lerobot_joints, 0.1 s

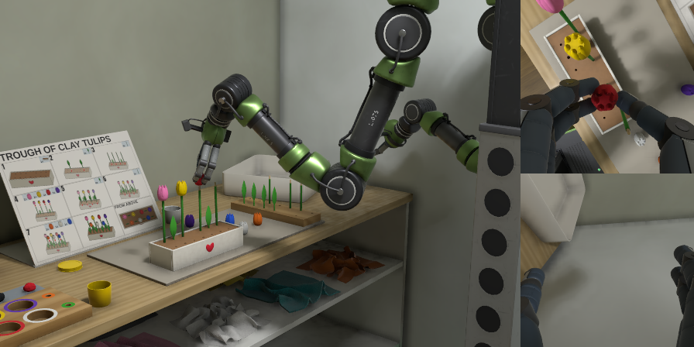R joints 4 -12 130 0 -74 0, 572 -253 212, 99 -7 -12, 12 0 99, 126, tips 0 -75 146, 12 74 147, -12 74 147. L joints 35 13 121 25 -100 122, 492 487 201, 11 32 -94, 89 -46 -5, 15, tips 0 16 144, 12 -16 146, -12 -17 146. Torso joints 617. Base. Camera -872 1472 611, 73 -64 -23, -66 -75 0
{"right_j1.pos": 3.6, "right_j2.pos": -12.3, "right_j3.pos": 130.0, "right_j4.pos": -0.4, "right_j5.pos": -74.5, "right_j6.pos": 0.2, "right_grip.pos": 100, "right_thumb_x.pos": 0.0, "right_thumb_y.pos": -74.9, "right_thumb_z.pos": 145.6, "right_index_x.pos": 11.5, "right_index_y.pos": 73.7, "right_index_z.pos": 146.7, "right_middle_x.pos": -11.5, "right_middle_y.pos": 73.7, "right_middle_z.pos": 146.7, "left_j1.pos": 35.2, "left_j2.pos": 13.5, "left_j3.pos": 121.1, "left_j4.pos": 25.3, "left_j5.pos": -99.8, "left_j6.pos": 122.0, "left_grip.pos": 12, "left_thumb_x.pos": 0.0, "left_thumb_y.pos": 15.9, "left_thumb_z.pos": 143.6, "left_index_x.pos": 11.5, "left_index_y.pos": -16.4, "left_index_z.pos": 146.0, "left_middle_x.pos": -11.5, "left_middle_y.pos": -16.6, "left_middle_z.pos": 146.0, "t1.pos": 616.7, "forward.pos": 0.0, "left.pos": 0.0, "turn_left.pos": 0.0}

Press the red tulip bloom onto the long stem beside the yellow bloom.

{"right_j1.pos": 3.6, "right_j2.pos": -12.3, "right_j3.pos": 129.9, "right_j4.pos": -0.4, "right_j5.pos": -74.5, "right_j6.pos": 0.2, "right_grip.pos": 100, "right_thumb_x.pos": 0.0, "right_thumb_y.pos": -74.8, "right_thumb_z.pos": 145.6, "right_index_x.pos": 11.5, "right_index_y.pos": 73.6, "right_index_z.pos": 146.8, "right_middle_x.pos": -11.5, "right_middle_y.pos": 73.6, "right_middle_z.pos": 146.8, "left_j1.pos": 35.1, "left_j2.pos": 13.1, "left_j3.pos": 120.8, "left_j4.pos": 25.2, "left_j5.pos": -99.1, "left_j6.pos": 121.8, "left_grip.pos": 0, "left_thumb_x.pos": 0.0, "left_thumb_y.pos": -11.2, "left_thumb_z.pos": 129.6, "left_index_x.pos": 11.5, "left_index_y.pos": 8.4, "left_index_z.pos": 134.1, "left_middle_x.pos": -11.5, "left_middle_y.pos": 8.2, "left_middle_z.pos": 134.1, "t1.pos": 616.7, "forward.pos": -0.1, "left.pos": 0.2, "turn_left.pos": 0.0}
